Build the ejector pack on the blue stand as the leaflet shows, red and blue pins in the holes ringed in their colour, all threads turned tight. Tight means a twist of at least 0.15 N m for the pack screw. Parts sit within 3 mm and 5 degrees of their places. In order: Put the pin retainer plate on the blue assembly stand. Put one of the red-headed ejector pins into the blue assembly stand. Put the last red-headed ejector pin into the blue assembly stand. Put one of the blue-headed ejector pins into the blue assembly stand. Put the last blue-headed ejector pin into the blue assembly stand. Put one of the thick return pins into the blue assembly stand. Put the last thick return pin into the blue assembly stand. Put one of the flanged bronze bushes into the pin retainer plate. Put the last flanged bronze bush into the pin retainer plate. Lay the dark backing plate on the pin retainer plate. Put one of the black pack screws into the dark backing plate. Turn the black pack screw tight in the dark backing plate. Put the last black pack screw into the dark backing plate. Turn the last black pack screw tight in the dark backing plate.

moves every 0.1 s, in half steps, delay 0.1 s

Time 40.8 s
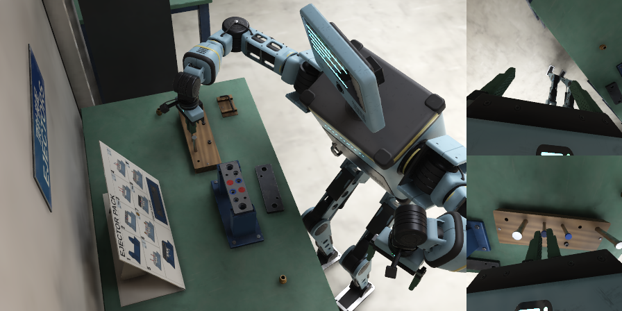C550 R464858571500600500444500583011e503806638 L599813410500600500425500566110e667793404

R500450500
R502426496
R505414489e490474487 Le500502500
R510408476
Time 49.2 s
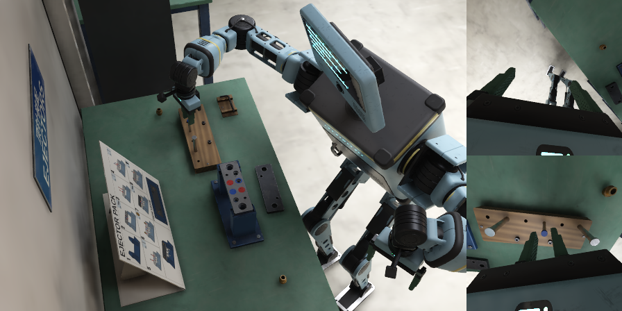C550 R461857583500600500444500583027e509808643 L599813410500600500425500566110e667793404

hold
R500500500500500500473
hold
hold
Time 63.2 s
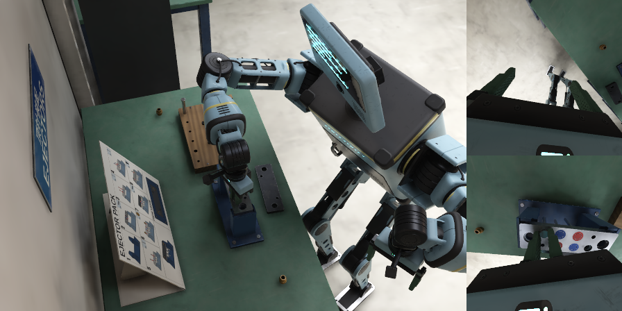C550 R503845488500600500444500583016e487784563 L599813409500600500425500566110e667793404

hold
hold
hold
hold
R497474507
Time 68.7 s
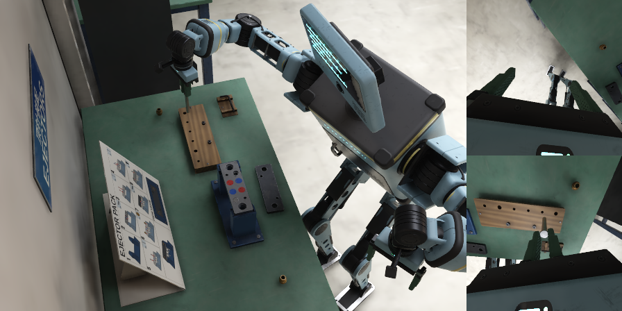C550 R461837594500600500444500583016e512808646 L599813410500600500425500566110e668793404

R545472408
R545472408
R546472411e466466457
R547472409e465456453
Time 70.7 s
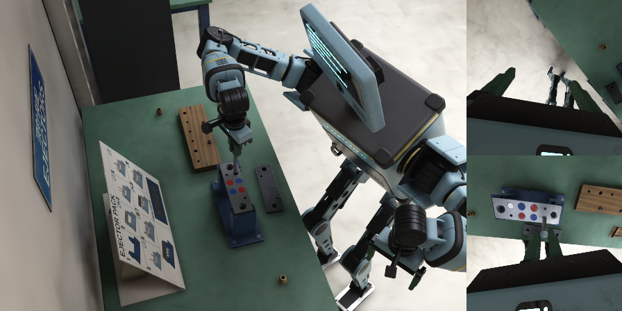C550 R503820514500600500444500583016e487778588 L599813410500600500425500566110e668793404

R500506500
R501512498
R501512498
R500510500
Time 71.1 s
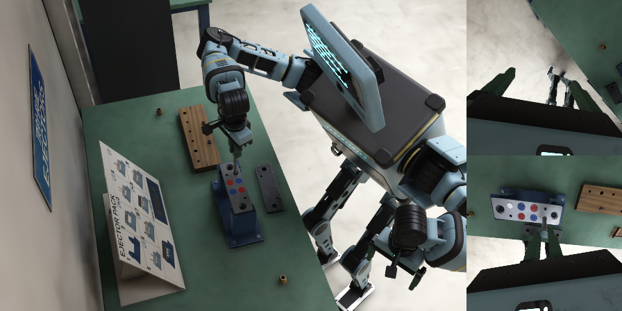C550 R503821514500600500444500583016e487779588 L599813410500600500425500566110e668793404

R500510500e500500504
R500508500e501498503
R500504500e501498503
hold
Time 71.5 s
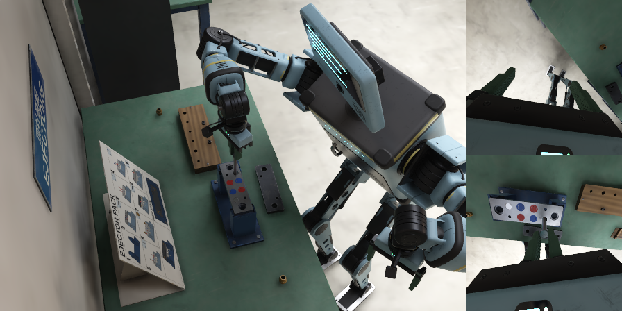C550 R503823514500600500444500583016e487779588 L599813410500600500425500566110e668793404

hold
hold
R502526501
R502552501
R500566500
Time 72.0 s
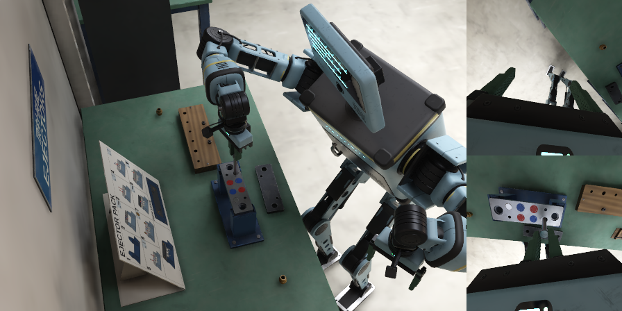C550 R503825514500600500444500583016e487780588 L599813410500600500425500566110e668793404

R500564500498500499500
R500558500
R502548501e496516500
R500534500
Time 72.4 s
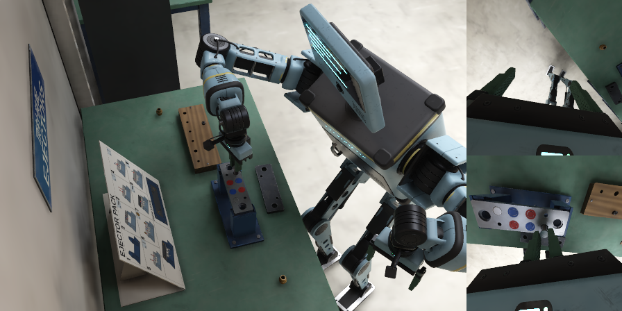C550 R503839514500600500444500583016e485786589 L599813410500600500425500566110e668793404

R500522500
hold
hold
hold
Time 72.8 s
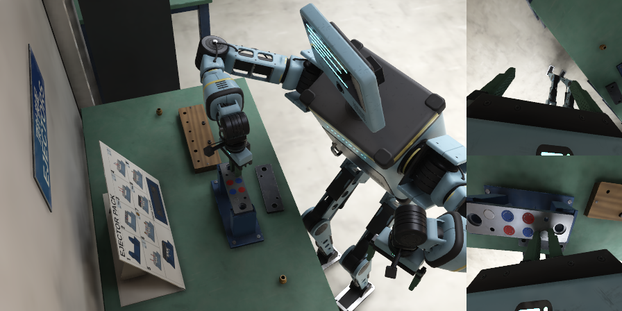C550 R503845514500600500444500583016e484788589 L599813409500600500425500566110e668793404

hold
R500500500500500500510
R500500500500500500506
hold
hold
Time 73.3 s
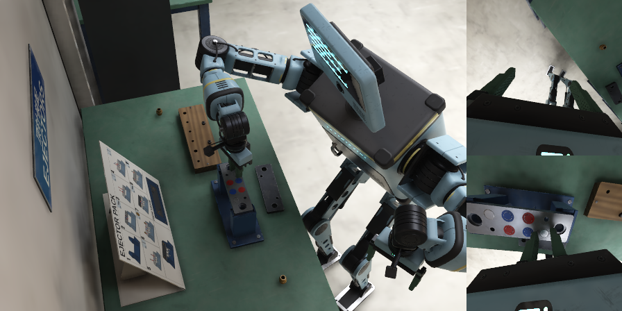C550 R503845514500600500444500583025e484788589 L599813409500600500425500566110e668793404

hold
hold
R506474492500504500500
R511452479501508498520
R523456451504516495500
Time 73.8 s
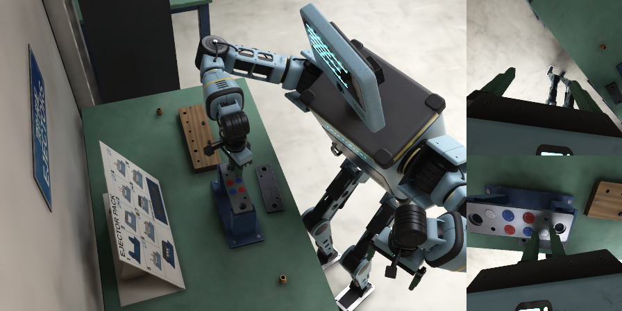C550 R503842514501600500445500583022e485787588 L599813410500600500425500566110e668793404

R535474421505526493500e509472411
R542490405505528493500e515474398
R543498403503528493500
R545502404501528492500
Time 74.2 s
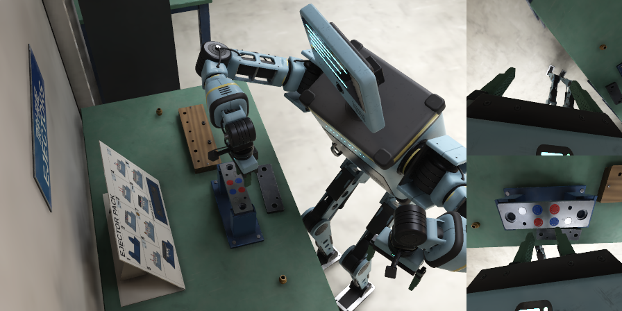C550 R510836499505600503459500591042e487781571 L599813409500600500425500566110e668793404

R545504404501528492500
R545504404501528492500e532502407
R544504401501530492500e539500412
R544504401499528491500
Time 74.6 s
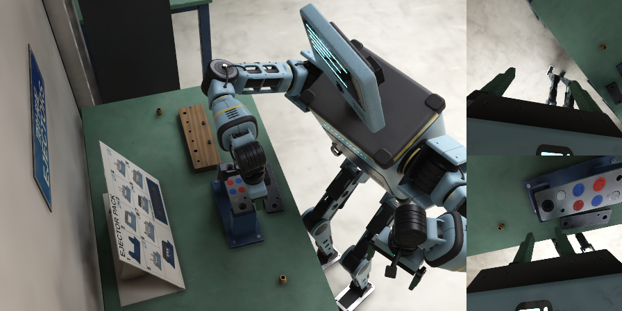C550 R520836478511599503479499598042e493781550 L599813410500600500425500566110e668793404

R543506403499528491500
R542514405499528491500
R541526407499528493500
R538546414497528492500e546534437
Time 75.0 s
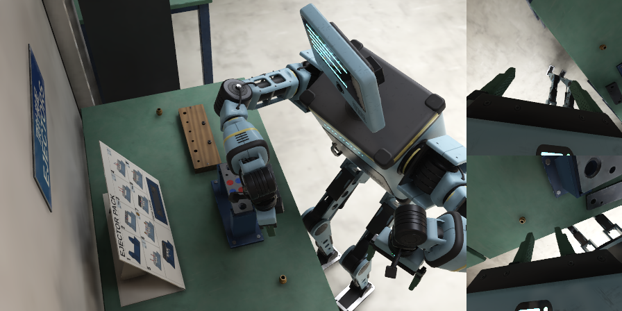C550 R529838456519598501501499600042e503785531 L599813410500600500425500566110e668793404

R533564427497528492500e539540449
R522580447497526492500e524546463
R515588463498522495500
R506580481497514497500
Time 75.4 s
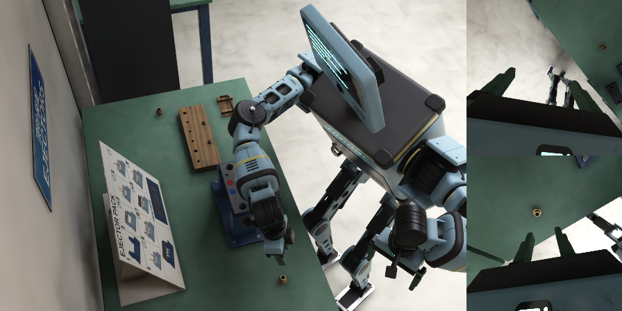C550 R537850441524597496521499598042e512793519 L599813409500600500425500566110e668793404

R501560492
R499530497
R500510500
hold
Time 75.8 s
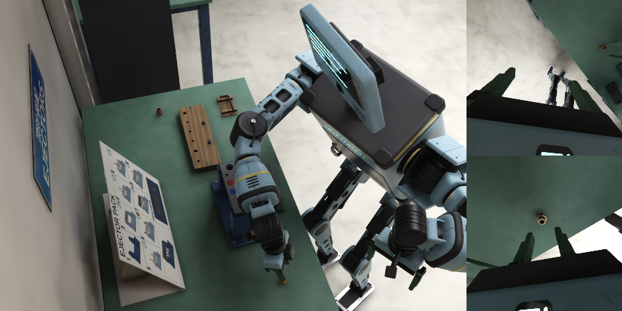C550 R538863438525596493527500596042e513801517 L599813410500600500425500566110e668793404

hold
R496526498
R493550497
R494554498
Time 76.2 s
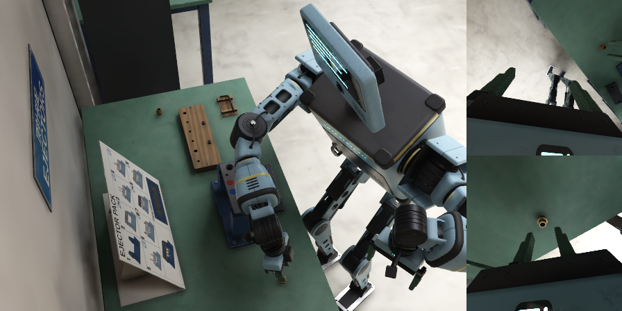C550 R537867438525597493527500596042e512802517 L599813410500600500425500566110e668793404

R496538498
R500520500
hold
hold
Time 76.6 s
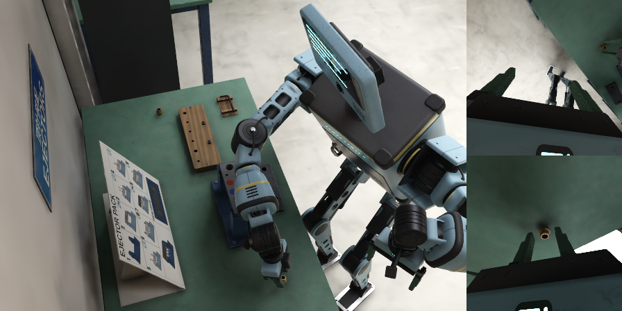C550 R536874437525597493527500596042e513808516 L599813410500600500425500566110e668793404

R500500500500500500460
R500500500500500500460
R500500500500500500468
hold
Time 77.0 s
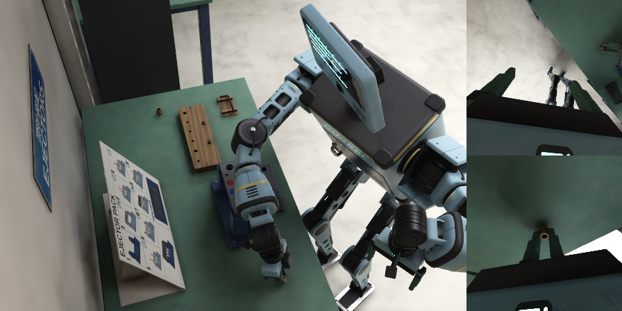C550 R536874437525597493527500596017e513808516 L599813410500600500425500566110e668793404

hold
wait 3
R499476502e498476504
R495448507
R483430521
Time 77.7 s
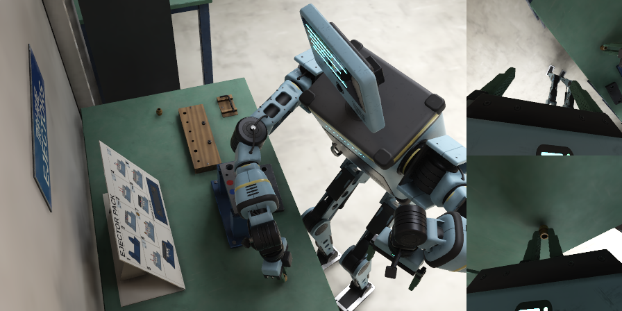C550 R536871438525597493527500596016e513806516 L599813409500600500425500566110e668793404

R472426540
R463432556
R458440565
R455444570e454460569 Le498500499
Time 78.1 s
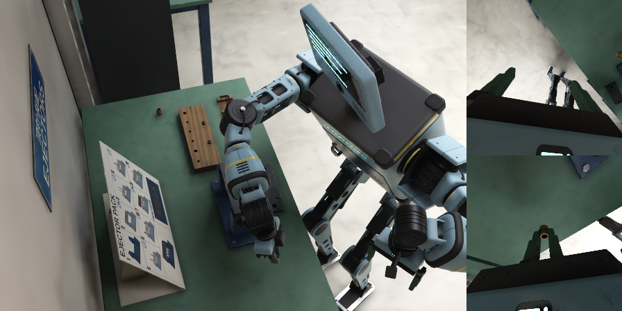C550 R530856447525597492527501596016e505796525 L599813409500600500425500566110e668793404

R455446572e459460567
R453446571e462468571
R454446569e468470571
R454446569
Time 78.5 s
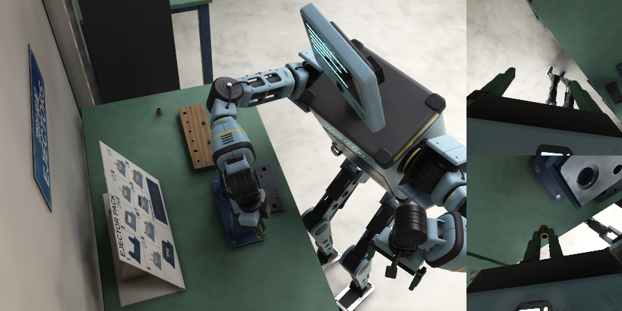C550 R520844462525597492527501596016e495788540 L599813410500600500425500566110e668793404

R455448572
R455454572
R457470567
R470502546
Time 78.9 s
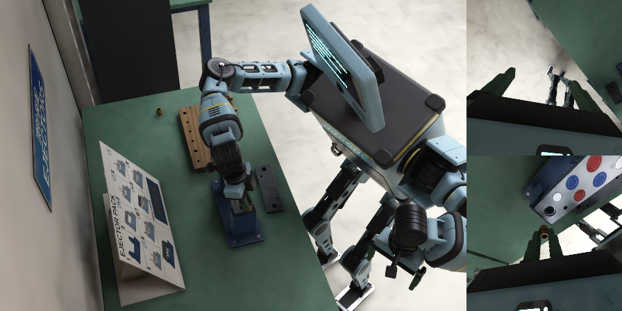C550 R510834478525596492527501596016e489784556 L599813410500600500425500566110e667793404

R486528522e492508518
R495526507
hold
R500502500
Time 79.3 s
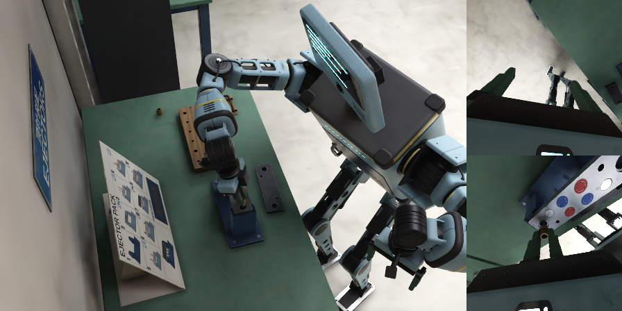C550 R507837482525596493527500596016e487785563 L599813409500600500425500566110e667793404

hold
hold
R500504500
R500510500
R500512500
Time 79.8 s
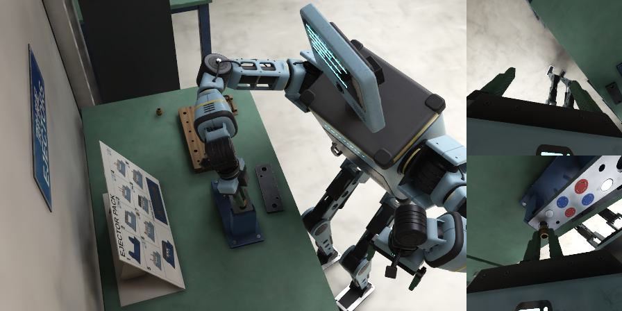C550 R507838482525596493527500596016e487785563 L599813409500600500425500566110e667793404

R501510498
R501510498
R500510500
R500510500
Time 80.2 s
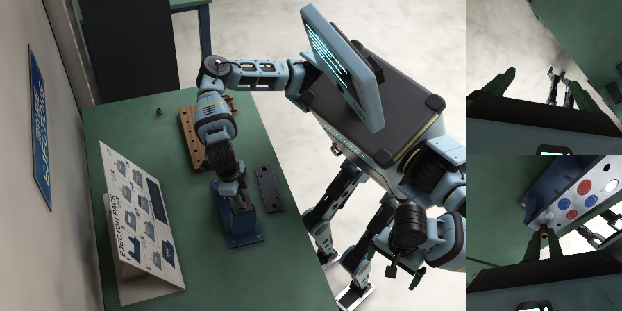C550 R507840482525596493527500596016e487786563 L599813409500600500425500566110e667793404

R500510500
hold
hold
hold
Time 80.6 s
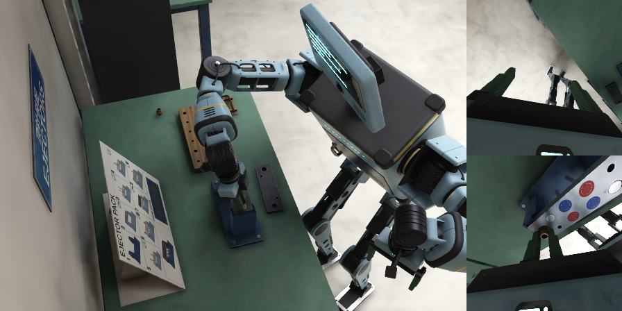C550 R507842482525596493527500596016e487787563 L599813409500600500425500566110e667793404

R500506500
R500512500
hold
R500502500
hold
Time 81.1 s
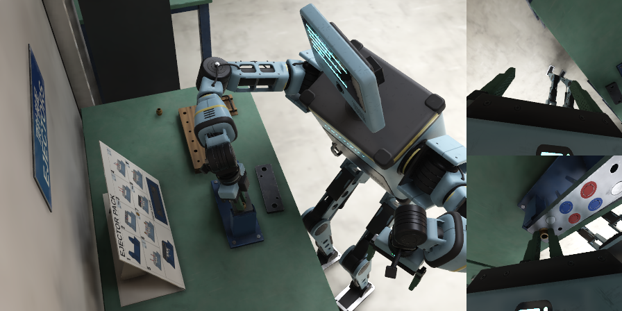C550 R507844482525596493527500596016e486788563 L599813409500600500425500566110e667793404

hold
R500500500500500500510
hold
hold
hold
